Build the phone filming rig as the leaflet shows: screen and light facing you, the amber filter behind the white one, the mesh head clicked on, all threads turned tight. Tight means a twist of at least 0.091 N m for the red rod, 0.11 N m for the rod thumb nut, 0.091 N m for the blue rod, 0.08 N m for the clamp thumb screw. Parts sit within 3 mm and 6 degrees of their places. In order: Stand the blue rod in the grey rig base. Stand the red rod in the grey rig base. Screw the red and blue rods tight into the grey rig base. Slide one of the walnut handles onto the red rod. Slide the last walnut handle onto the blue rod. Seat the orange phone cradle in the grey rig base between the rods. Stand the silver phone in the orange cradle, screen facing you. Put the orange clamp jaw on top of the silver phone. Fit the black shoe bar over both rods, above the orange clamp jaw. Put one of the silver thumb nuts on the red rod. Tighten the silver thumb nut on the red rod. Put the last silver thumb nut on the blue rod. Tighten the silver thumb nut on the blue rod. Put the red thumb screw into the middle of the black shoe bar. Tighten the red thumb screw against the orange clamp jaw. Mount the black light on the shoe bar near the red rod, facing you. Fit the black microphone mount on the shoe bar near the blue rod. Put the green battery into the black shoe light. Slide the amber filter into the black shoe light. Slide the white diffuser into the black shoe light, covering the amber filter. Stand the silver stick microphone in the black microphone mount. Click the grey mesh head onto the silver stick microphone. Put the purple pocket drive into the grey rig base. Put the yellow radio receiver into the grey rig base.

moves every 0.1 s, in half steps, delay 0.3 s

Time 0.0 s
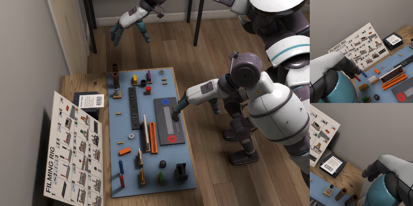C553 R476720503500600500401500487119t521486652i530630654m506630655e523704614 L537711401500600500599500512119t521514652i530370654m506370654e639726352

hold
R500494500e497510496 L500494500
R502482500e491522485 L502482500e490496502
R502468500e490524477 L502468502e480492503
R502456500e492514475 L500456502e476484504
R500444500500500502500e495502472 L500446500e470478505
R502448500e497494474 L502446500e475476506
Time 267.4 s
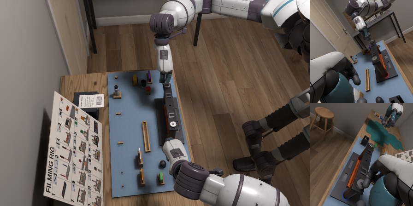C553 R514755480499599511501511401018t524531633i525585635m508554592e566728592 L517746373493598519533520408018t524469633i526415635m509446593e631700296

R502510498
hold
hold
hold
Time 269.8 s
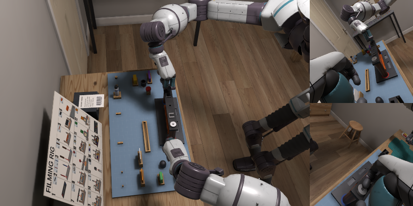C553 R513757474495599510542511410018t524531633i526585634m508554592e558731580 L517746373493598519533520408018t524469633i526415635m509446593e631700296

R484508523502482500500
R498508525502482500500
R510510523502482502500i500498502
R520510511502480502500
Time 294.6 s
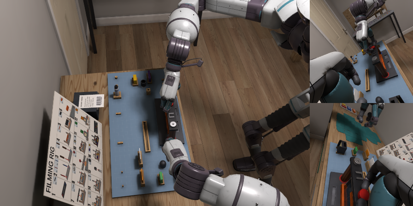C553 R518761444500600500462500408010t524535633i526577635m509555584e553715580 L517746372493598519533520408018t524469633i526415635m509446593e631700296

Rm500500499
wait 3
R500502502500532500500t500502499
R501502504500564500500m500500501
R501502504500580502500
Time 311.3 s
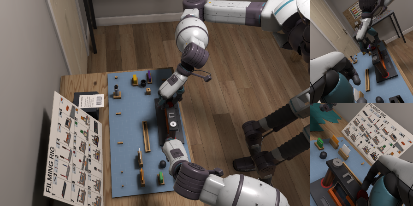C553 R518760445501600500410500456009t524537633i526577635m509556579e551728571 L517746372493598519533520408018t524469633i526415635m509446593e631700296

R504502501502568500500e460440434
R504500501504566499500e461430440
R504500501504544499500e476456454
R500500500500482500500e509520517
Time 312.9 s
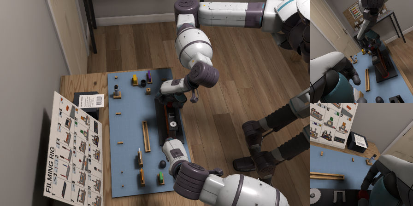C553 R519760445500600500410500543009t521537632i527577635m509556579e538715548 L517746372493598519533520408018t524469633i526415635m509446593e630700296

R502502498502524498500
Re497486484
R502504498
hold
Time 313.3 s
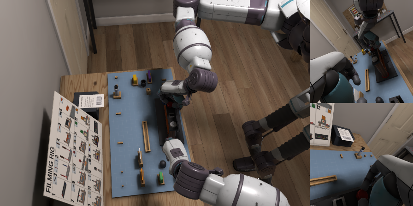C553 R519760445499600500424500565009t521538632i527577635m509556579e535699541 L517746373493598519533520408018t524469633i526415635m509446593e630700296

R500500500500500500500t507509497
hold
hold
hold
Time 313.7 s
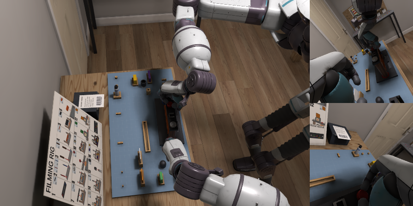C553 R519760445500600500427500568009t521537632i527577636m509556579e535697540 L517746373493598519533520408018t524469633i526415635m509446593e631700296

R500500500500500500500
hold
hold
hold
hold
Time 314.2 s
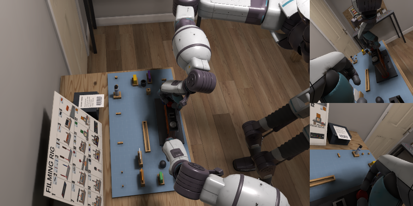C553 R519760445501600500426501567009t523537632i527577636m509556579e535697540 L517746373493598519533520408018t524469633i526415635m509446593e631700296

R500502498t502504499i501494497
R502504498502504502500t500499500i500500501e498486488
Ri500501500e498482488
Rt500499500
Rt500498500i500501499
Rt500498500i500502500
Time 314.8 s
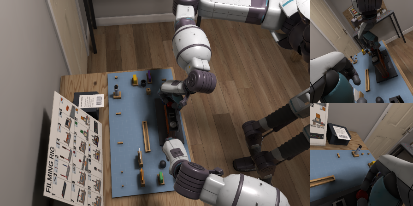C553 R519760445500600500427500568010t523537632i527577636m509556579e535696540 L517746373493598519533520408018t524469633i526415635m509446593e631700296

Rt500495500i499506500m500500501
Rt500495501i498509500m500499506
Rt501497501m500498509
Ri500502500m500498509
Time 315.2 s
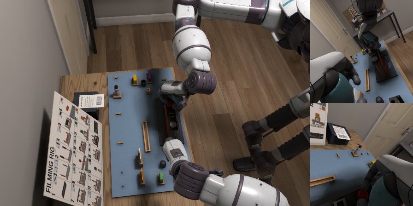C553 R519760445500600501427500569013t523534632i527580636m509556579e535695539 L517746373493598519533520408018t524469633i526415635m509446593e631700296

Rm500500507e500492500
Rm500500505e500482500
hold
Rm500500502
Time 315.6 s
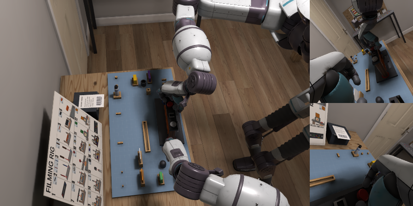C553 R519760445500600501427500569020t524530633i525587636m509554588e535695539 L517746372493598519533520408018t524469633i526415635m509446593e631700296

hold
R500500500
hold
Lt500501502i499498503m500500501
Lt500509511i500488513m499498516
Lt501524519i501471519m498485541
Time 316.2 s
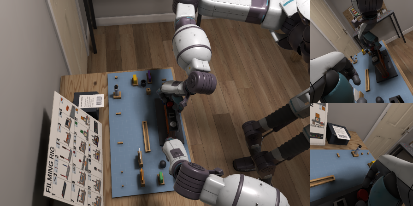C553 R519760445500600501427500569019t524531633i526586636m509554593e535692539 L517746373493598519533520408018t524469633i526415635m509446593e631700296

Lt501536517i506463514m499449556
Lt500533507m501435542
Lt497521499i507490500m502447518
Lt496509498i504495499m502472502
Lm501485500
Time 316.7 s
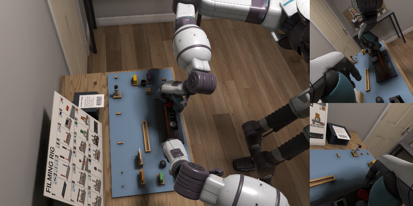C553 R519760445500600501427500569019t524531633i526586636m509554593e535692539 L517746372493598519533520408065t525493653i527384655m507430636e631700296

hold
Lt500499500i501500500m500501500
R500480500e502464500 L504508501498488500500t500496501i500503500m500507500
R500450502500498500500e508414499 L509518506496468499500t500493501i500507500m500510500
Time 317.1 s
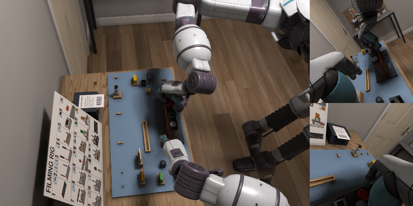C553 R519760445500600501427500569019t524531633i526586636m509554593e535692539 L517746372493598519533520408119t521514652i533372654m509374655e631700296

R497438517500484502500e515408530 L516526507495452497500t500491501i500508500m500510500
R495454541501464504500e525438571 L520530509495444497500t500490501i500506499m500511500e532500494
R490478561503450504500e532472602 L521536513493440497500t500490500i500507499m500511500e543496490
R485486566501446504500e541482615 L515528516493442497500t500489500i500508500m500511500
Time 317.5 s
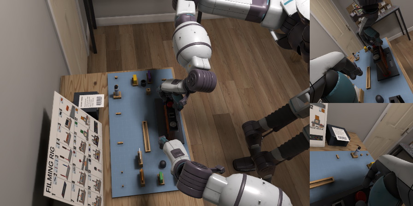C553 R519756445500600501427500568019t524531633i526586636m509554593e535684538 L517748373492598517543519412112t521510653i533378656m509377655e634699295

R487494565501446504500e547492616 L515528514495444497500t500489500i500510500m500511500
R489500563501446504500e554504622 L516534509497446496500t500490500i500510500m500511500
R489498563501444506500e565510627 L516532507497446496500t500490500i500510500m500511500e500520502
R488498567499442506500e579518634 L516534509497442494500t500490500i500510500m500511500e492536501
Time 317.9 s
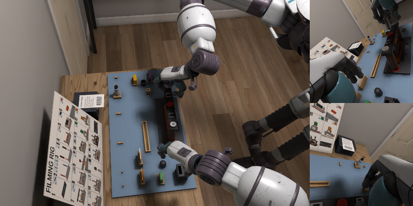C553 R517749456497600502409496542019t524531633i526586636m509554593e542675556 L521754375490599509576513436086t521496653i533388655m509391655e642697293

R485498576497438507500e596524643 L516536511497436494500t500490500i500510500m500505500e477538506
R484500582497434505500e613532645 L514536512497436494500t500491500i500510500m500505500e465528508
R484498584495430505500e623536635 L512528508497446494500t500492500i500505500m500503500
R484500582495432505500e619532613 L509520506497462496500t500497500i500504500
